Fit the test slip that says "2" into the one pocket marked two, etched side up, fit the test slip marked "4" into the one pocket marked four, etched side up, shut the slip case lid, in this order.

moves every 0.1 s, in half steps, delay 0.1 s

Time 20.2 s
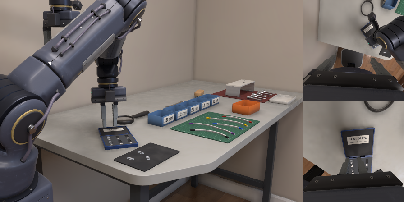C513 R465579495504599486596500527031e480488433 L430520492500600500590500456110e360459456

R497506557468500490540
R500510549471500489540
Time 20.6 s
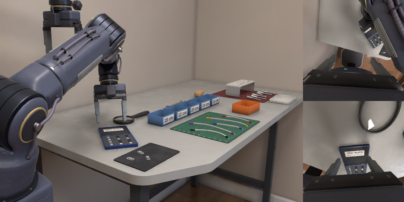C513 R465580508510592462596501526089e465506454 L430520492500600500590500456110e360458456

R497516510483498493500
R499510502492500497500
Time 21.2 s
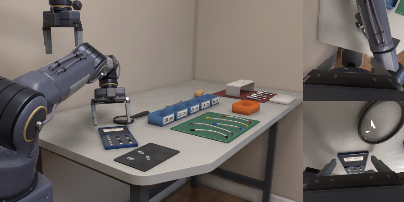C513 R465583512514586450596500527110e453523463 L430520492500600500590500456110e360458456

R500520497
R500518497
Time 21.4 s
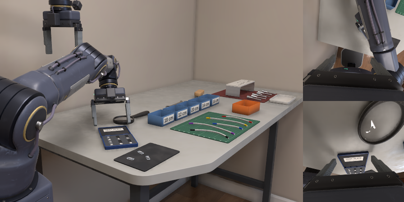C513 R465584512514586450596500527110e454523463 L430520492500600500590500456110e360458456

R500510497
hold
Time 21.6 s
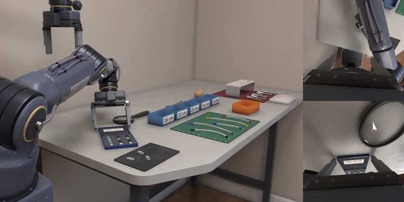C513 R465586512514586450596500527110e454524463 L430520492500600500590500456110e360458456

hold
R500498497500500500491
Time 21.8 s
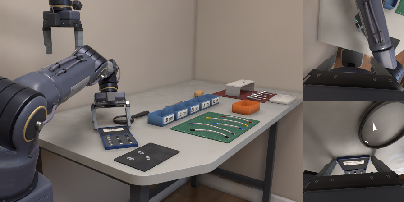C513 R465587512514586450596500527110e454524463 L430520492500600500590500456110e360458456

hold
hold
hold
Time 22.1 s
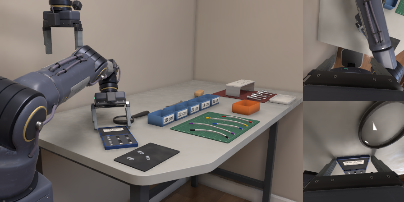C513 R465587512514586450596500527110e454525463 L430520492500600500590500456110e360458456

hold
hold
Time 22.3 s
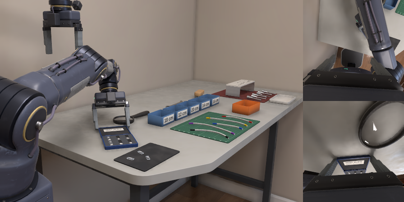C513 R465587512514586450596500527104e454525463 L430520492500600500590500456110e360458456

hold
R500498497500500500497
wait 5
R498498496
hold
hold
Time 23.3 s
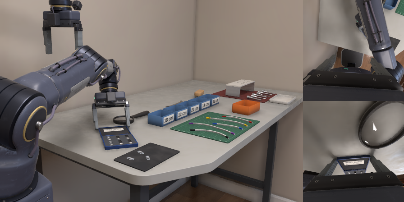C513 R465587512514586450596500527104e454524463 L430520492500600500590500456110e360458456

hold
R500490497512500504500
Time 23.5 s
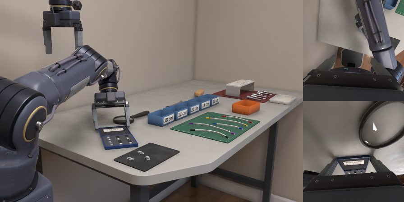C513 R465587512514586450596500527104e454524463 L430520492500600500590500456110e360458456

R501480496525500506500e569424466
R502470494536500511500e584406444
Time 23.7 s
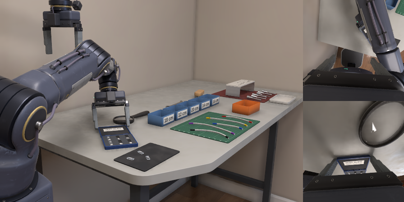C513 R465586512513589455596500527104e456521462 L430520492500600500590500456110e360458456

R500466493544500514500
R501462488548500515500
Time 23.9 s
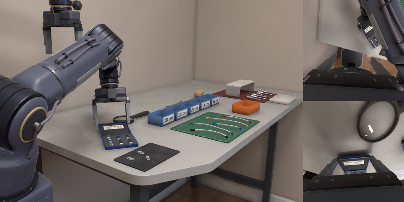C513 R465583511509595469596500527104e466510456 L430520492500600500590500456110e360458456

R502460484550500516500
R503464482550500516500
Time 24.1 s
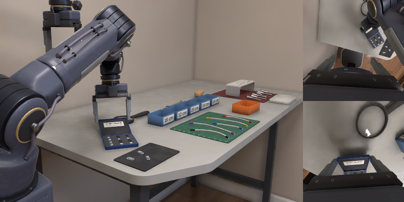C513 R465579510504599488596500527104e474499446 L430520492500600500590500456110e360458456

R505466479550500516500
R506466475551498514500
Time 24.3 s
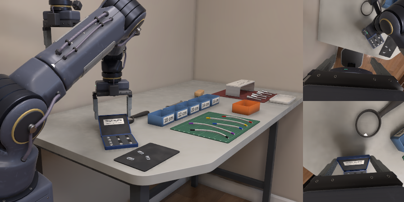C513 R466575508498600507596500527104e481491435 L430520492500600500590500456110e360458456

R505470472551498514500
R504474471550500516500
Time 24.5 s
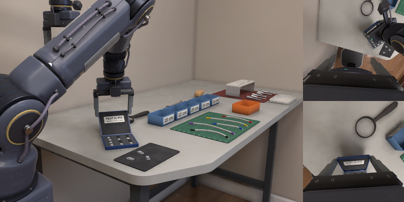C513 R467571506493596527596499527104e486484423 L430520492500600500590500456110e360458456

R506476467550500516500
R507480466553498516500
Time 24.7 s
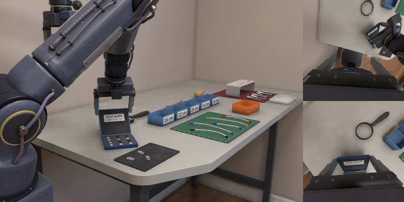C513 R467569502488589544596500527104e489480412 L430520492500600500590500456110e360458456

R507484466551498514500
R508488464551500514500
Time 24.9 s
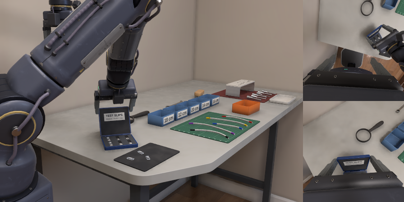C513 R468567499483577561596500527104e492478401 L430520492500600500590500456110e360458456

R509492463551500514500
R509498463551498514500
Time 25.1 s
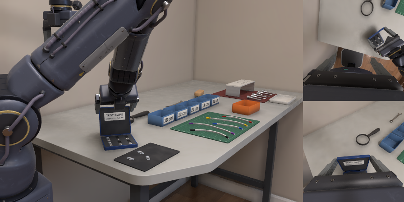C513 R469565495479563575596500527104e496480392 L430520492500600500590500456110e360458456

R509502463550498513500e569602427
R510506465541500512500e551594438
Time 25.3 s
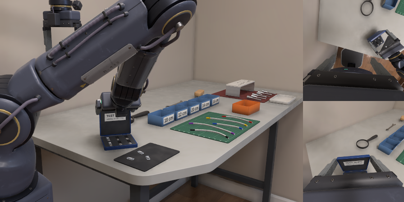C513 R471565491476545586596500527104e503488384 L430520492500600500590500456110e360458456

R505510472524500507500e532572454
R506514470
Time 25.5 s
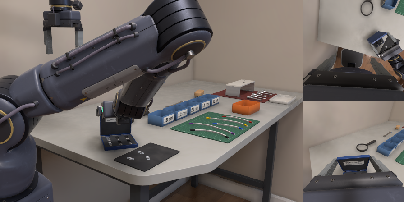C513 R472565487475532591596500527104e509498376 L430520492500600500590500456110e360458456

R507520466494500498500
R509528463480500493500
